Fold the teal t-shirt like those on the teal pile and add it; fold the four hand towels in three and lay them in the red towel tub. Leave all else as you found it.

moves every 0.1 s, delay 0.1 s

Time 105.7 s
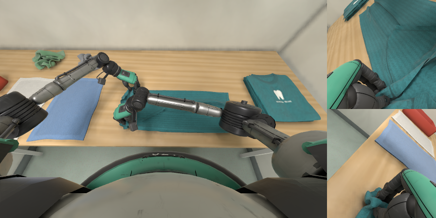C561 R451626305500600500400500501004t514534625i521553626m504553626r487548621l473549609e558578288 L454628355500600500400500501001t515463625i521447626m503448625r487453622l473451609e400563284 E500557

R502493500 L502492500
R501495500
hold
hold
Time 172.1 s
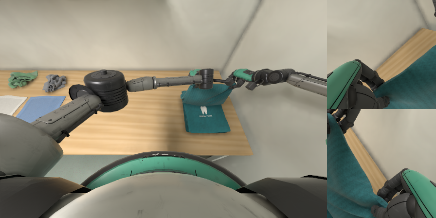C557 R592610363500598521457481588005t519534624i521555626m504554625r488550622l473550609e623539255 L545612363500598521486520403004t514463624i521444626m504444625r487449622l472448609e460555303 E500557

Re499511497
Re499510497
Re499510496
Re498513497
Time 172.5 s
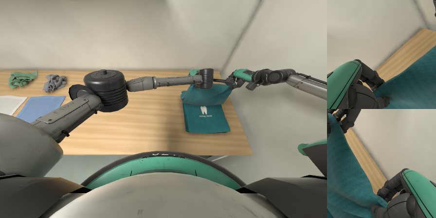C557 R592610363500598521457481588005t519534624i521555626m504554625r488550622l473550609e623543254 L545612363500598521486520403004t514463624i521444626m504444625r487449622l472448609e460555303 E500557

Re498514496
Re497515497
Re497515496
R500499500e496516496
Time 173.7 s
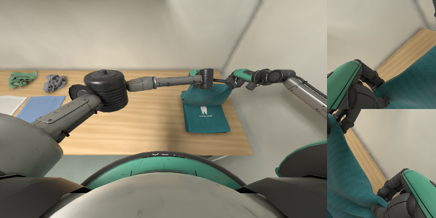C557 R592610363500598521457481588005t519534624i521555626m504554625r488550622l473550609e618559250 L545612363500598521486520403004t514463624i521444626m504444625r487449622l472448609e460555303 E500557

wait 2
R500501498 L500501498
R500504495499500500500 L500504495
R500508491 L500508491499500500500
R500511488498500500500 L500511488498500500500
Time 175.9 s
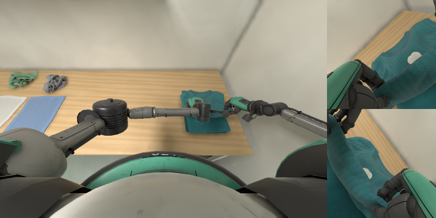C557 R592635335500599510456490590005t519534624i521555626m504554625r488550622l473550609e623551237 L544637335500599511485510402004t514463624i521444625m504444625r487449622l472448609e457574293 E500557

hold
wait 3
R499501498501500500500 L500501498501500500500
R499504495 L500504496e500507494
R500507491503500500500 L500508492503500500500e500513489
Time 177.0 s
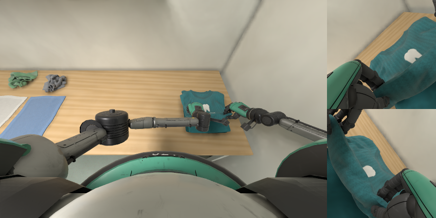C557 R592641330500598518457483589005t519534624i521555626m504554625r488550622l473550609e623550234 L545642330500598518486518403004t514463624i521444625m504444625r487449622l472448609e458581286 E500557

R500514487506500500500 L500514488506500500500e501514483
R501514487507500499500 L500514488507500500500e501515481
R500515487508500499500 L500515488508500500500e502515479
R500515487508499500500 L500515488509500500500e503514478
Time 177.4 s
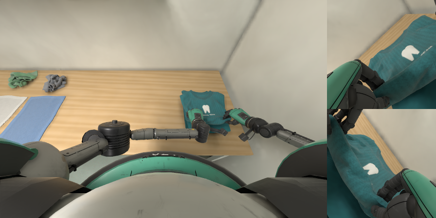C557 R592646326501596527457476587005t519534624i521555626m504554625r488550622l473550609e622553229 L545648326500596526486526405004t514463624i521444626m504444625r487449622l472448609e458586280 E500557

R500514488509499500500 L500515488509500500500e504512479
R501515490509500500500 L500516489509500500500e506509482
R500516489508500500500 L501515490509500500500e507508483
R500511492507500500500 L500511492507500500500e506506485
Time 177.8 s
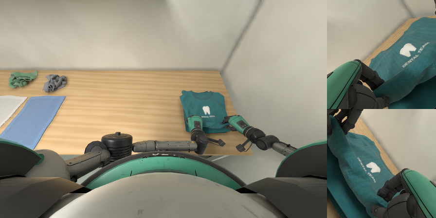C557 R592652321500592539456465583005t519534624i521555626m504554625r488550622l473550609e620557226 L545654322500592539486538409004t514463624i521443626m504444625r487449622l472448609e460591272 E500557

R500507494504500500500 L500507494504500500500e504504489
R500503498502500500500 L500503497502500500500e502502494
Rt498514496
hold
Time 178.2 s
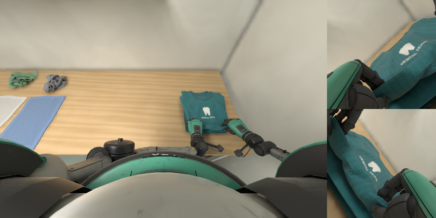C557 R592655320500590544456461581005t519535624i521555626m504554625r488550622l473550609e619559225 L545656320500590544486544411004t514463624i521443626m504444625r487449622l472448609e462593267 E500557

hold
Rt498514495i499489496r500498499
Rt497510497i500494498m500501500r499503500l498504501 Lt502490496i500504498m500501499r500497501l499496501
R500499499499500500500t496494500i500510501m500513501r499515502l496515503 L500500500499500500500t501507500i501490501m500487501r499484502l498484503
Rt496477500i500521500m500525501r500533501l498529502 L500500500498500500500t501525501i500480501m500475501r499473501l499470501
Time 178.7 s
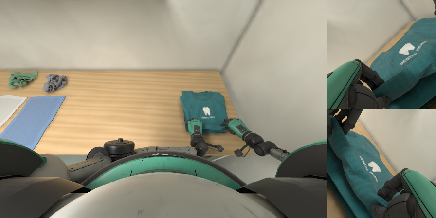C557 R592655320500590544456461581006t519535624i521556626m504556625r487552622l472552610e619559225 L545656320500590544486543411005t514463624i521442626m504442625r487447622l471446610e462593267 E500557

R500499500498500500500t497473500i500524500m500527500r500532499l501527500 L500499500t500529500i500477500m500479500r500472500l501471499
Rt499478500i500519499r501521498l502519498 L499499500499500500500t500523500i500480499m500486499r502482499
R500499500499500500500t500490500i500513499m500510499r501509498l502511498 L499499499498500500500i500488499m500491499r501490499l502491498
R500499499499500500500i500506499l502508498 L500499499r501495499l501496499
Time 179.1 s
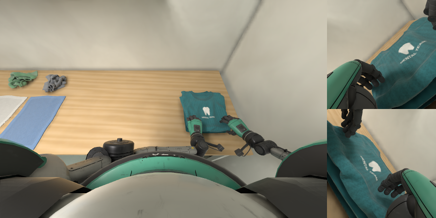C557 R592655320500591542456463582061t515508625i521583626m504585626r487586622l471584611e619559225 L545656320500591541486541410060t515492625i521416626m504417625r488416622l472414610e461593267 E500557

R500499499498500500500 L500499499499500500500t500501500
L500499500499500500500
R500499500499500500500 L500500500498500500500
R500500500498500500500
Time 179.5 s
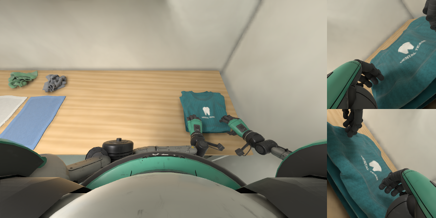C557 R592655319500592540456464583064t515507625i521586625m504586625r488587622l473589609e619558225 L545656320500592539486539409064t515493625i521414626m504414625r488414622l472411609e461593267 E500557

L500499499499500500500
R500499500499500500500 L500499499498500500500
R499499499499500500500
R499499499498500500500 L500499500499500500500
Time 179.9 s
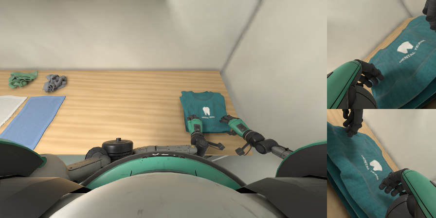C557 R592654319500593538456466583064t515507625i521586625m504586625r488587622l473589609e620557225 L545656319500593537486537408064t515493625i521414626m504414625r488414622l472411609e461593267 E500557

R500499500 L500499500499500500500
R500499500499500500500 L500499500498500500500
R500500500499500500500
R500500500498500500500 L499500499499500500500
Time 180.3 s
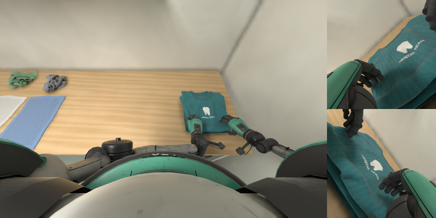C557 R592654319500593536456468584064t515507625i521586625m504586625r488587622l473589609e620557226 L545656319500593535486535407064t515493625i521414626m504414625r488414622l472411609e460593267 E500557

L499500499499500500500
R500499499
hold
hold
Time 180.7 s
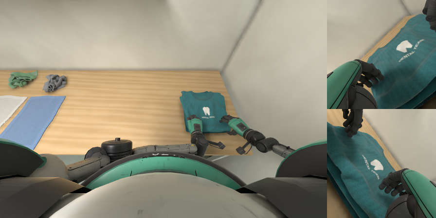C557 R592654319500594535456469584064t515507625i521586625m504586625r488587622l473589609e620556226 L545656319500594535486534407064t515493625i521414626m504414625r488414622l472411609e460593267 E500557

hold
R500497499498500500500 L500497499498500500500
R500494498496500500500 L500493498496500500500
R500487498495500500500 L500487497495500500500
R499481498494500500500 L500481498494500500500
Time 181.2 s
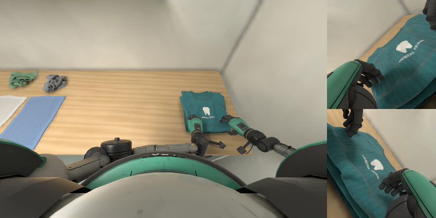C557 R592653318500595531456472586064t515507625i521586625m504586625r488587622l473589609e621554225 L545654318500595531486531406064t515493625i521414626m504414625r488414622l472411609e459593268 E500557

R498478499493500500500 L500478499493500500500
R498478501493500500500 L498477501493500500500e493494513
R498478503493500500500 L496478503493500500500e491491519
R497479504494500500500 L494479504494500500500e491492517
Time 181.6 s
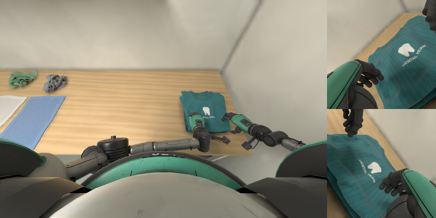C557 R592645317500597523456479588064t515507625i521586625m504586625r488587622l473589609e622550224 L545647317500597523486523404064t515493625i521414626m504414625r488414622l472411609e457592270 E500557

R496480505495500500500 L493480504495500500500e490493515
R495480505495500500500e498502494 L492480505495500500500e490491517
R495480505496500500500e496508491 L492479505495500500500e491492515
R496480505496500500500e495510492 L491481505496500500500e491494510
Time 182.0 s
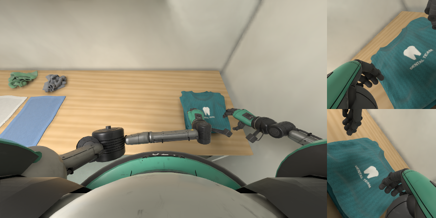C557 R590636319500599514456488589064t515507625i521586625m504586625r488587622l473589609e622549221 L541637319500599514485514402064t515493625i521414626m504414625r488414622l472411609e452588279 E500557

R497485504497500500500e496509495 L493485503497500500500
R498491503e497506497 L496491503
Re498505499 L498496501
R500499500
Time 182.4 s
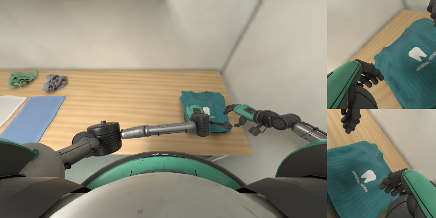C557 R589630320500599511456490589064t515507625i521586625m504586625r488587622l473589609e621551220 L539632320500599511485511402064t515493625i521414626m504414625r488414622l472411609e450587280 E500557

L500500500
hold
Rt500502500i500497500m500497500r500497500l500499500 Lt500497500i500502500m500503500r500503500l500503500
R500498503499501500500t500505500i500495500m500495500r500495500l500497500 L499498503t500495500i500504500m500505500r500505500l500505500
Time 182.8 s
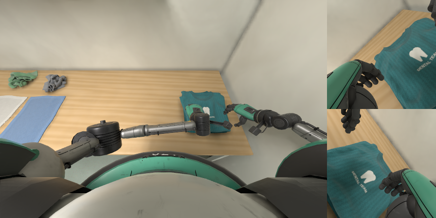C557 R589630320500599511456490589063t515507625i521585625m504586625r488587622l473588609e620552219 L539632321500599511486511402063t515492625i521414626m504414625r488414622l472412609e450587281 E500557

R502496508499502500500i500495500m500495500r500495500l500497500 L496496507499499500500t500495500i500504500m500505500
R504492516499504501500t500504500i500496500m500495500r500495500l499500499 L493492514t500496500i500505500m500504500r500504500l500504500
R506490522499505501500t500503500m500497500l499503498 L490489520499498500500t500498500i500501500m500501500
R508487528499507501500t500503500i500498500m500499500l499500498 L487487526499498500500t500493500i500503500m500502500
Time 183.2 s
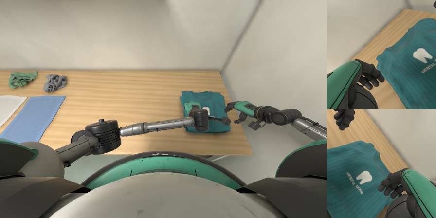C557 R590628325500600510460491591053t515512625i521580625m504580625r488581622l474582611e621552222 L537629325500600510487510401053t515488625i521419626m504419625r488419622l472417609e449586282 E500557

R510486532498508501500t500501500i500499500l499505498 L485486529498498499500t500500499i500501500m500501500
R512486533498508501500t500503500i500498500m500499500l499500498 L486486530498498499500t500495500i500504500m500502500
R513486533499508501500t500501500i500501500m500499500 L487486530498498500500t500502500i500501500m500501500
R514488533499509501500i500501500l500497500 L488488529498497500500e497489512
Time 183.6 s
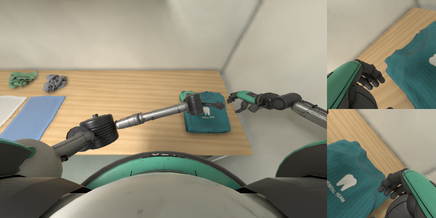C557 R595623337499600507470493595049t515515625i521578625m504579625r488580622l473584609e623550233 L532624336501600507490507401048t515484624i521421626m504421625r488420622l472418609e446584285 E500557

R515489533499509501500i500501500 L488489529i500499500
R516489533498508500500 L489490529499498500500t500501500
R516489533498508499500 L490491529498497500500
R517490532499508499500 L491491529498497500500
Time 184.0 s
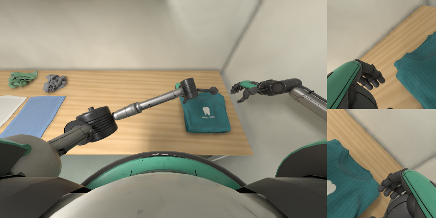C557 R602618353499600503484497599049t515515625i521579625m504579625r488580622l473582609e619559245 L526619350500600504494504400050t515486624i521421626m504421625r488420622l472418609e446578291 E500557

R519492531499507500500 L492492528498498500500
R520492531499507500500 L492493527499498500500
R520493530499507499500 L493494526499497500500
R519494526499507499500 L494495524499498500500
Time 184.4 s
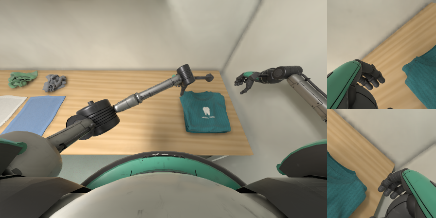C557 R609615364499600501493499600049t515515625i521579625m504579625r488580622l473582609e615564254 L523617360500600502497502400050t515486624i521421626m504421625r488420622l472418609e447575293 E500557

R517495522499506499500 L495497520499498500500
R513497516 L497498514
R508498509500502500500 L499498508500499500500
R504499504 L499499503
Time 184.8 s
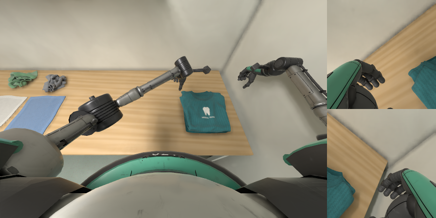C557 R616613373499600500500500600049t515515625i521579625m504579625r488580622l473582609e610565265 L522615368500600500500500400050t515486624i521421626m504421625r488420622l472418609e450572295 E500557

hold
hold
hold
R500501500 L500501500
R500506500e499508500 L500506500e502510497
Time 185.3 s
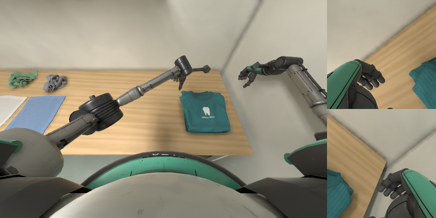C557 R616613373500600500500500600049t515515625i521579625m504579625r488580622l473582609e610565265 L522615369500600500500500400050t515486624i521421626m504421625r488420622l472418609e450571296 E500557

R500513499e498517500 L500513500e505521494
R499521499e498525500 L500522500e507531492
R499525500e497528501 L500525500e507533492
R500526501e497527501 L499527500e506533492
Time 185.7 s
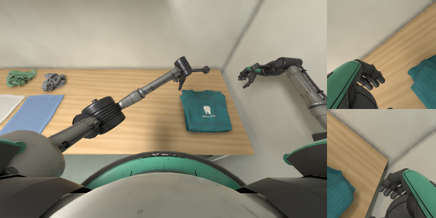C557 R616614373499600500500500600049t515515625i521579625m504579625r488580622l473582609e608568265 L522617368500600500500500400050t515486624i521421626m504421625r488420622l472418609e453577292 E500557

R500523500e499525501 L500523500500500500500e505529494
R500520500e500523500 L500521500e504527496
R500520499e500523500 L500520499e504527497
R500521499e500523501 L500520499e504527497
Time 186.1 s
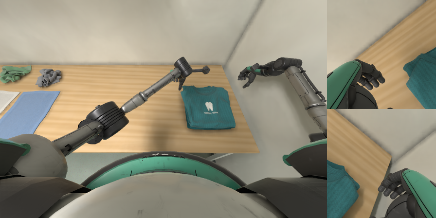C558 R616615372500600500500500600049t515515625i521579625m504579625r488580622l473582609e608569264 L522618367500600500500500400050t515486624i521421626m504421625r488420622l472418609e455579289 E500557

R500520500e500523501 L500520500e504526497
R500520500e500523501 L500521500e504526497
R500519500e501522501 L500520500e504526497
R499520500e501522501 L500519500e504526497
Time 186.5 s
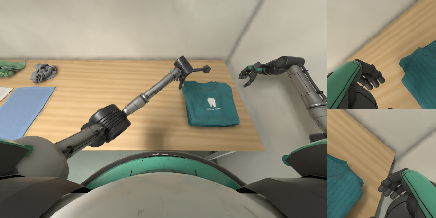C559 R616615371500600500500500600049t515515625i521579625m504579625r488580622l473582609e608568263 L522617366500600500500500400050t515486624i521421626m504421625r488420622l472418609e456579287 E500557

R500519500e501522501 L500519500e505527497
R500517500e501523500 L500517500e506527496
R500511500e502521500 L500512500e506526497
Re501513500 Le506517496
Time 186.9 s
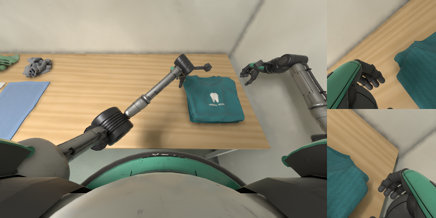C560 R616613368500600500500500600049t515515625i521579625m504579625r488580622l473582609e609569260 L522615363500600500500500400050t515486624i521421626m504421625r488420622l472418609e459583283 E500557

hold
hold
hold
hold
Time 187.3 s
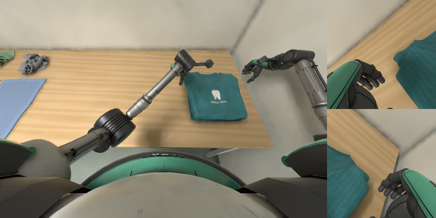C561 R616611368500600500500500600049t515515625i521579625m504579625r488580622l473582609e609568260 L522613363500600500500500400050t515486624i521421626m504421625r488420622l472418609e460582281 E500557

R500504501 L500504501
R500506503 L501506501e498498503
R499508504 L503507502e497497505
R499509504500500499500 L504509502e498496505
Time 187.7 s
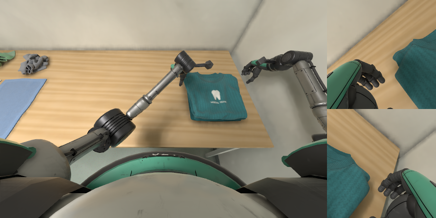C561 R616612368500600500500500600049t515515625i521579625m504579625r488580622l473582609e608568260 L522615363500600500500500400050t515486624i521421626m504421625r488420622l472418609e460582282 E500557

R499511505 L505510502e500496504
R499510505 L505509502e500495504
R498511503 L506510501e501496504
R497510502 L506510501e501496504
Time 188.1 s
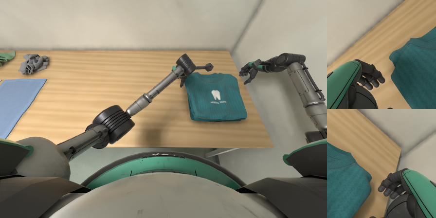C561 R616616370500600500500500600049t515515625i521579625m504579625r488580622l473582609e606570263 L524618364500600500500500400050t515486624i521421626m504421625r488420622l472418609e459580284 E500557

R496510501 L507510501e502496504
R495509500 L507509500e502495504
R493509499 L507508500e503495504
R491507499 L508507500e504495504
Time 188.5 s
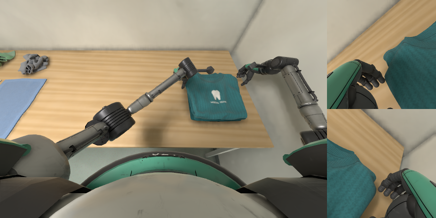C561 R614621371500600500500500600049t515515625i521579625m504579625r488580622l473582609e605571263 L527623364500600500500500400050t515486624i521421626m504421625r488420622l472418609e460577286 E500557

R490506500 L508506499e505495504
R489504500 L508504500e505494504
R489502500 L509502500e505493504
R489502500 L509502499e506493504
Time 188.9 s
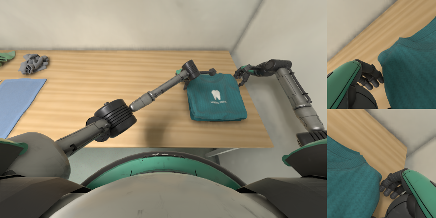C561 R611623371500600500500500600049t515515625i521579625m504579625r488580622l473582609e604572263 L530625364500600500500500400050t515486624i521421626m504421625r488420622l472418609e462576287 E500557

R488501500 L509500499e506493504
R488501500 L508500500e505493504
R490501499t500499500 L506500500e504494504
R491501499 L505500500e503495503
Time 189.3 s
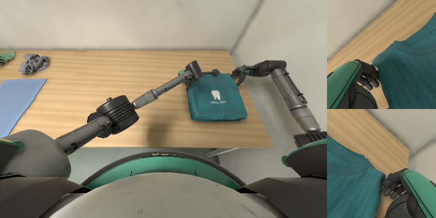C561 R606623371501600500500500600049t515515625i520580625m504579625r488580622l473582609e603574262 L533626364499600500500500400049t515486624i520421625m504421625r488420622l472418609e464573289 E500557

Li502499500
L504500500499501499500
Ri502500500 L503501500i502498500
Rt500499499 Li503498500
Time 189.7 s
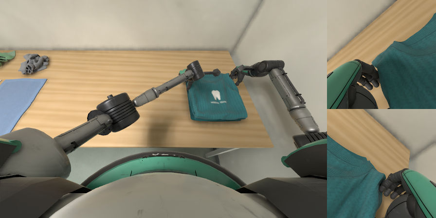C561 R605623371501600501501499600050t515514625i520579625m504579625r488580622l473582609e603574262 L534625365500600500500500400049t515486624i520422625m504421625r488420622l472418609e465571290 E500557

Ri502500500
Ri502500501 L502501499
hold
Rt500500501
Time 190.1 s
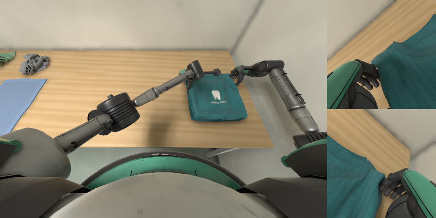C561 R604623371501600501501499600050t515514624i521579625m504579625r488580622l473582609e603574262 L535625365500600500500500400050t515486624i522420625m504421625r488420622l472418609e465571290 E500557

R499503500
R501503500 L498500500
R505503500 L495500501i500500501e492500503
R510503499 L490500501i499500501e486499506
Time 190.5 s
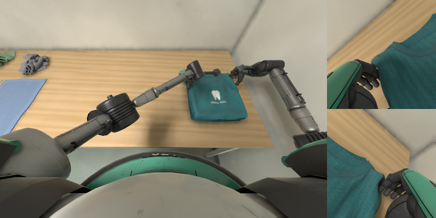C561 R605623371500600501500499600050t515514625i522579626m504579625r488580622l473582609e603574262 L534625364500600500499500400050t515486624i523420625m504421625r488420622l472418609e465571290 E500557

R514503499i500501500 L486500501e481498508
R515499499 L485497500i499501500e479497508
R513494499 L486493499500500500500e480495508
R511489498i499500500 L488490498e482493509
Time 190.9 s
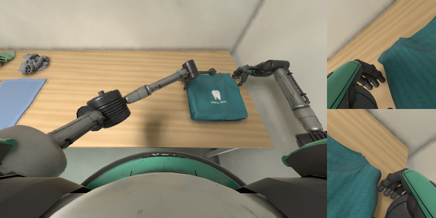C561 R610623370500600500500500600050t515514625i522579626m504579625r488580622l473582609e604572262 L528624364500600500500500400050t515486624i521420626m504421625r488420622l472418609e455570293 E500557

R509487497 L490488498e485493507
R507486497 L492487497
R506485498 L493485498
R506486497 L493486498
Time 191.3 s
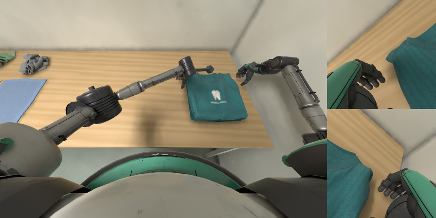C561 R614617369500600500500500600050t515514625i521579626m504579625r488580622l473582609e606570261 L524619363500600500500500400050t515486624i521421626m504421625r488420622l472418609e450569296 E500557

R505486497 L493486498
R504488498 L494488497
R503491498 L495491498
R502494499 L498495499
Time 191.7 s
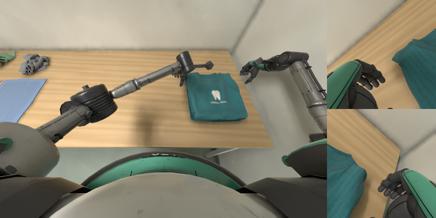C561 R615613369500600500500500600050t515514625i521579626m504579625r488580622l473582609e608569261 L522615363500600500500500400050t515486624i521421626m504421625r488420622l472418609e447568296 E500557

hold
L500499500
hold
Rt500502500i500498500m500498500r500498500l500499500 Lt500498500i500502499m500502500r500502500l500501500
R499497500t500503500m500499500r500497500l500497500 L497497500t500497500m500501500r500503500l500503500
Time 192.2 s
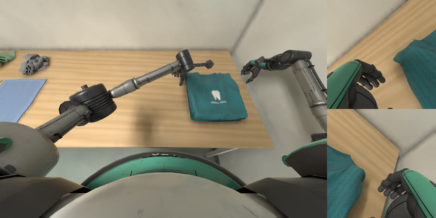C561 R616612368500600500500500600050t515514625i521579626m504578625r488579622l473582609e608568261 L522614362500600500500500400049t515486624i521421626m504421625r488420622l472419609e446568296 E500557

R499492500t500508499i500496499m500498500 L494492499t500499500m500501500r500501500l500501500
R496484498t500501500i500499500m500499500 L486485498t500497500i500502500m500501500r500502500l500502500
R491478496t500500499i500499500 L478478497t500492499i499504500m500503499
R484475493t500498500 L468474494t500499500i499500500m500501500e468496501
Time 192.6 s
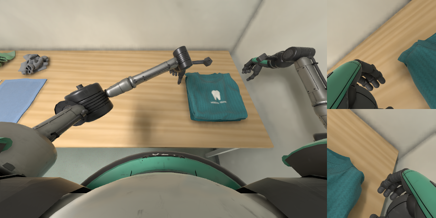C561 R614606368500600500500500600044t515518624i521577626m504577625r488577622l473579609e609567260 L516608362500600500500500400042t515481624i521424625m504423625r488423622l472421609e441568297 E500557

R478475490 L461474492i500499500e461496499
R473478488 L456477490e458497495
R470482487 L454481489e458498491
R465487484 L454485487e458497487
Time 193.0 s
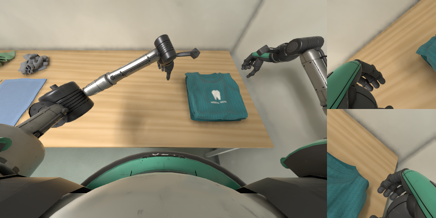C561 R605597364501600500500500600044t515517624i521576626m504577625r488577622l473579609e611566257 L502599359500600500500500400044t515482624i521423625m504424625r488423622l472421609e428566296 E500557

R460490482 L455488485e458497484
R457492480 L457490483
R455494479 L459493482
R455495479 L462494482
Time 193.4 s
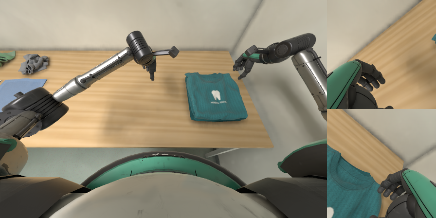C561 R586594355501600500500500600044t515517624i521576626m504577625r488577622l473579609e612567253 L481594352500600500500500400044t515482624i521423625m504424625r488423622l472421609e407565287 E500557

R455495479 L464495482500500500500
R454497478 L465496483
R454497478 L465496483
R454498478 L466497482
